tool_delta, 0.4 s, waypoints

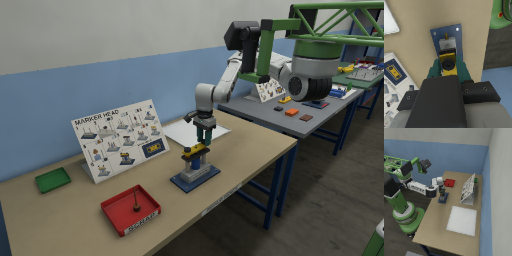R 54 511 880, 0 100 0, 69 0 -73, 37. Base. Camera 1484, 0 45 89, 100 0 0

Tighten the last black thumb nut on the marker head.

R500500500500500500463 B500500500
